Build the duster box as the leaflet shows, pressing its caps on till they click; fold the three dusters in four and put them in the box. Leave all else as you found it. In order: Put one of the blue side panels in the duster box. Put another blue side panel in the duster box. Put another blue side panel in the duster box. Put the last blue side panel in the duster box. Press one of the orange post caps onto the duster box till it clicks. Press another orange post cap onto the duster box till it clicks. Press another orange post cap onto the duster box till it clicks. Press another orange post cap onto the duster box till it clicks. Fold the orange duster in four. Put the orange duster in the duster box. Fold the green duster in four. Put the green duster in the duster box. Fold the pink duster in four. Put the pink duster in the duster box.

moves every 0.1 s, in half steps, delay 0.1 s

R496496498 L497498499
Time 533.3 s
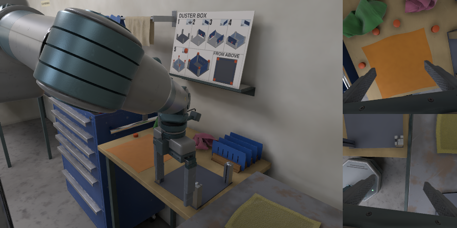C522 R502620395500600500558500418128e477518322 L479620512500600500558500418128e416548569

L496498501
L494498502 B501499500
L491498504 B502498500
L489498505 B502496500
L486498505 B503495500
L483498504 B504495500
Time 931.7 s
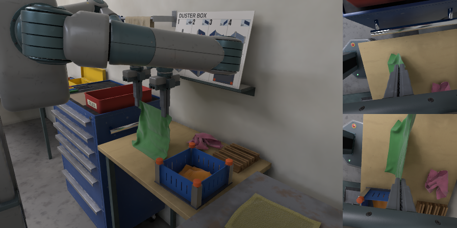C522 R494604498500600500574500567002e535529424 L461605535500600500574500567002e405495584

R526534521 L524534520e515526497
R525534519 L525534519
R522534519 L522534519e509542503
R520538518 L521536517e506554505
R519538516 L519538516e503554505
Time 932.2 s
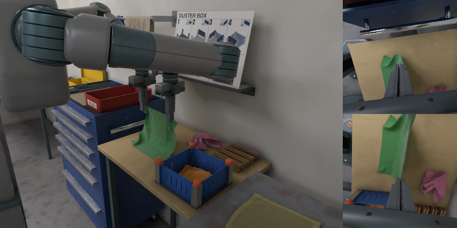C522 R500612503500600500574500567002e534533426 L466613540500600500574500567002e407501583

R517536515 L517536515
R515532511 L515532514
R513522508 L511522509
R508516504 L508516504
hold
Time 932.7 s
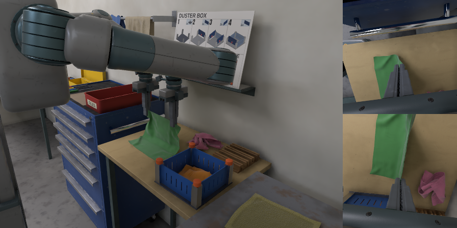C522 R503619506500600500574500567002e532537427 L469620543500600500574500567002e408509584

hold
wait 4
R498500497 L498500497
R494502495502502499500 L494502495502500499500
R488506489504502495500 L489506491504502495500
R483510485505502494500 L485510489505502494500
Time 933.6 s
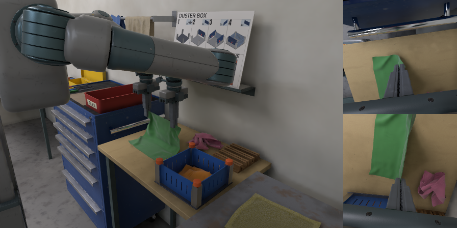C522 R503620506500600500574500567002e532538427 L470621544500600500574499567002e409510584

R476514480508502490500e502506492 L481514484506502491500
R474516479508502490500 L478516481508502490500
R471520479509502489500 L476518480509502489500
R471522479510502490500 L476520480509502489500
R471524479510502490500 L478522481509502489500
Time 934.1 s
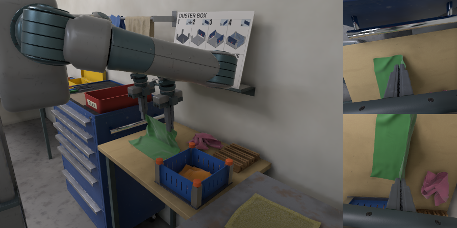C522 R499623503507600505575491566002e532540425 L466624541507600505575492566002e407512585

R473524478509502492500e497518495 L478522481509502489500e492538503
R473526478508502490500e495524496 L479524480509502489500e486552505
R474526479508502490500 L480524482508502490500e485554503
R472526480508502490500 L479526483508502490500
R475526481508502490500 L480526485508502490500
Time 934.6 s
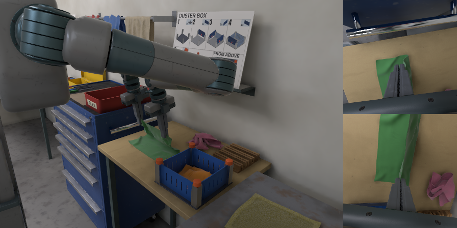C522 R493629499514598511575482564002e532545424 L462630537514598511575482564002e405521585

R475528481509500492500 L479528483509502492500
R475528481509500492500 L480528482509500492500
R478530481509502492500 L481528484509500492500
R478532481506502491500 L481530484508502490500
R479532483506502491500 L483530485508502490500
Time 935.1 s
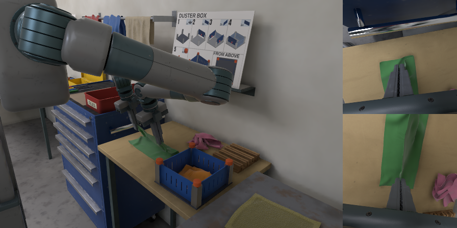C522 R488635495521596517574473562002e530551423 L458636534521596517574473562002e404529585

R477532484507502493500 L483530485506502491500e488552493
R479534483507502493500 L483532485507502493500e481562494
R480534485507500493500 L484532487507502493500
R484532487505500494500 L487532487505500494500
R487530487504500495500 L489528491505500494500
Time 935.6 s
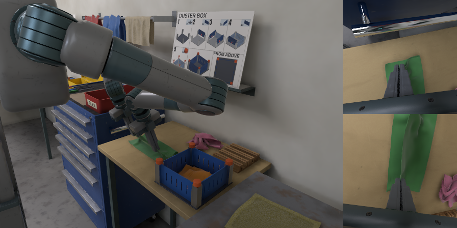C522 R484642492527594521573466559002e527559423 L454643532526594521573466559002e401541584

R492522491504502495500 L493520493
R493516493 L494514495
L497506495
R498502497
hold
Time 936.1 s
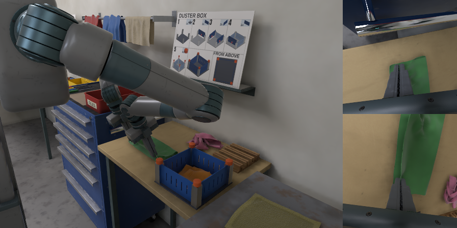C522 R482647491529593523572463558002e524563422 L453647531529593523572463559002e400546582

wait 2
L498498497
R498498497 L495498496
R497498495
L494500495
R495498493 L494498495
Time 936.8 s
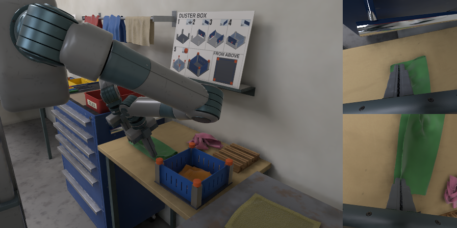C522 R482647491530593523572462558002e524564422 L452647530529593523572463559002e400547582

L494498495
hold
hold
hold
R501498497500500500504 L499498498500500500510
L499498498502500499504
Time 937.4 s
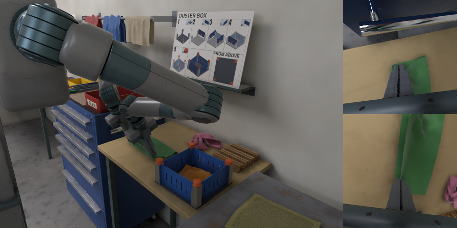C522 R481647490530593523572462558002e524564422 L451647530529593523572463559002e399547582

R499498498500500500508
L498498497500500500505
R498498497 L498498497500500500508
hold
R498498497500500500510 L501498497500500500510
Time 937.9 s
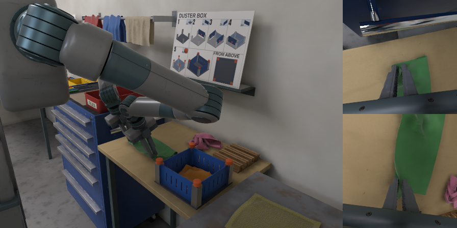C522 R481647490529593523572463558010e524564422 L451647530529593524572463559011e399547582

L501496497
R499496498
hold
R499496498500500500506 L498498497500500500506
hold
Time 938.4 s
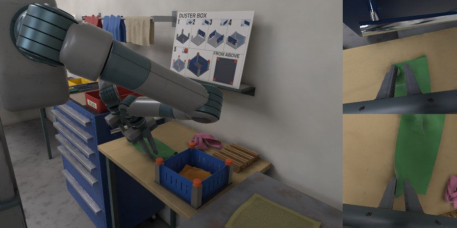C522 R481647490529593523572463558020e524564422 L451647530529593523572463559021e399547582

R498498497 L498496497
R498496497 L498496497
R497496495 L498494497
R495492493 L494492495
R494488492 L493488493
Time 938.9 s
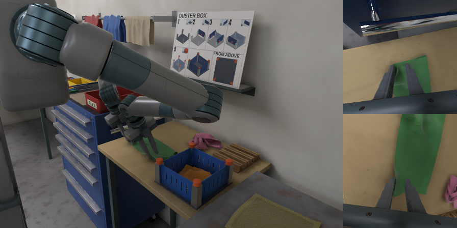C522 R481647490529593523572463558026e524564422 L451647529529593523572463559027e399547582

R492482491 L492482491
R490474492 L490474492
R491462497501504504500 L490462500496500505500
R489448502500508507500e510474508 L490448510491498508500e489444520
R492434510499516513500e513466513 L494434526489496515500e480416528
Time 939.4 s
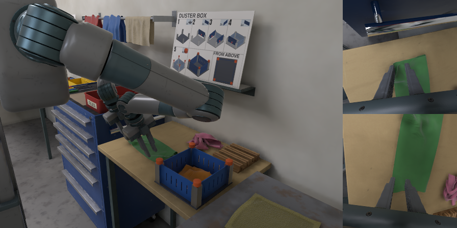C522 R479643489529593523573463558026e525562422 L449643528528593523572464559027e398545583

R495424518499520516500e513460515 L494424538485494520500e472400529
R496420522499522516500 L495420539483494521500e468400527
R497426521499520516500 L495424539482494520500e466404521
R497442517498516511500 L496440529486494515500e473428514
R498458511498512508500 L499456520491496511500e482450510
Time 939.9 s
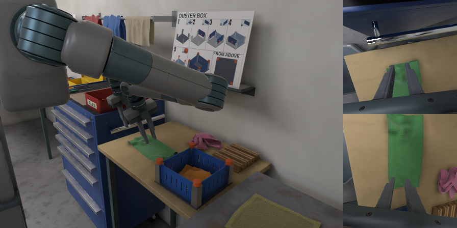C522 R478628492522596519583471548026e527555425 L448628536516598514574479564027e393527589

L498476508
R500488500 L499488503
hold
hold
L499498498500500500500
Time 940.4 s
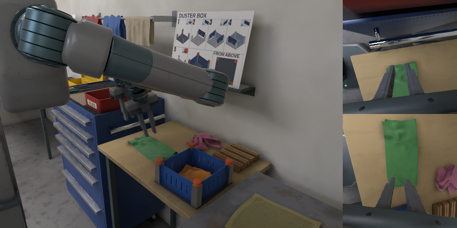C522 R478623494519597517586475544026e528553426 L448623539511599509573486566027e390520590

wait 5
R501500497
hold
hold
hold
R499498498501504502500 L499494498497500499500
R500500500501508502504 L500490500494502499500
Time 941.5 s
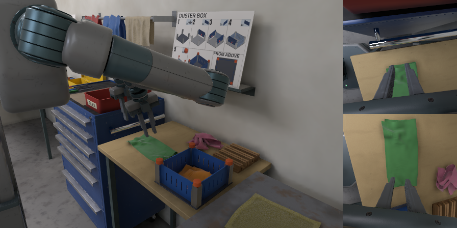C522 R479623494520597517586475544026e528553426 L448623539511599509573486566027e390520590

R499502503501518504500 L499484506489504498500
R501506504501524504500 L498476508483508497500
R500508507500532507500 L498468511479510495500
R500510510500538507504 L499462513477512494500
R500510510498542508500 L500460514474512494500
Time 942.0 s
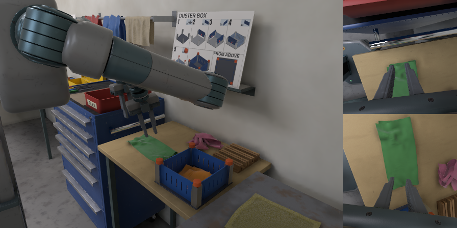C522 R479624495519597515592477532030e527555427 L448620540512599500576490565027e382518591

R501510512498544508500 L500460514472512495500
R501510512501544509500 L502460513474512494500
R497512514501542509505 L501464512475510493500
R497514517501542509500 L501470509481510494500e460490501
R495518518498542508503 L501476509485508493500e468494500
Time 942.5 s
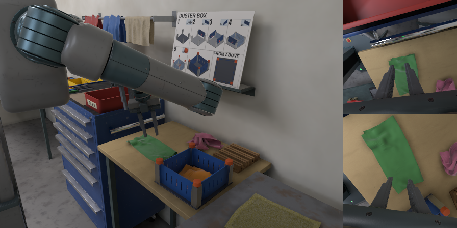C522 R479626498516598509599484502039e524561428 L448612544516597480581499559027e367514593

R495518521500544507500 L501480509488508493500e476494500
R493520522501544509500 L501482509488508493500
R493520522501542509500 L502482506490508492500
R494520523501542509505 L501484504490506492500
R491520523501542509500 L501486504491506494500
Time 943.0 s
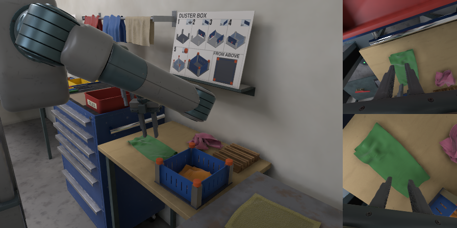C522 R478631503512599504595490471042e519567431 L448608546519593470584500554027e361513593

R493522525501542509500 L498488504491506494500
R491526523500544510500 L499490503
R493530525500544507503 L500492500496502498500
R491532523500542507500e473524514 L501494497497502499500
R493534522500540507500e476524511
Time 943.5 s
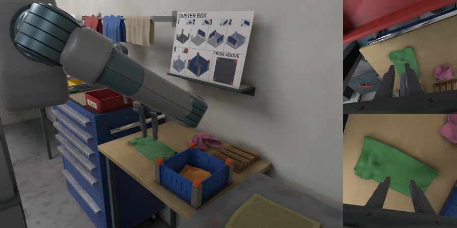C522 R476636509505600501582496443050e513573433 L448606548521591464586500551027e357514592

R494534519500536507500e477522509
R493534515500530507500
R495530511501520504500
R496528505501512502500
R498526501
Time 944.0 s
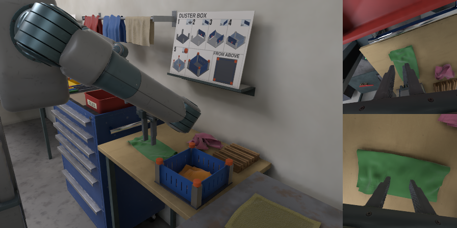C522 R475643513500600499566499425050e508578435 L448605548521591463586500550027e357514592

R500524500
R501522497
R499518498
R499514496
R501508497
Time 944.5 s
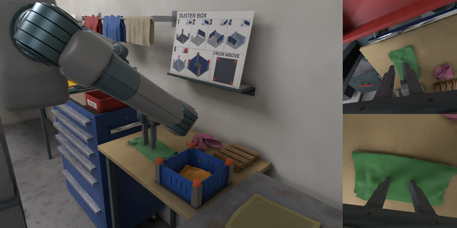C522 R475649513500600499564499423050e506580435 L448605548521591463586500550027e357514592

R501504497
hold
hold
R501500497500500500491
hold
hold
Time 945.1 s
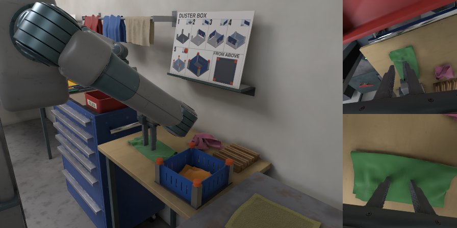C522 R475650513500600500564500423042e506580434 L448605548521591463586500550027e357514592

R501500497500500500503
R499500496500500500495
R501500497500500500490
hold
R501500497500500500504
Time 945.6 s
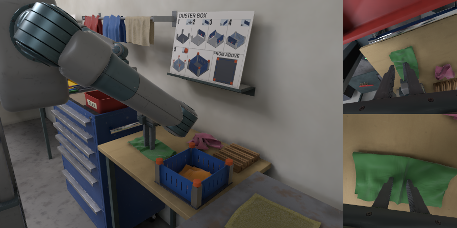C522 R475650513500600500564500423035e506580434 L448605548521591463586500550027e357514592

R499500496500500500496
hold
hold
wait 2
R499500498
hold
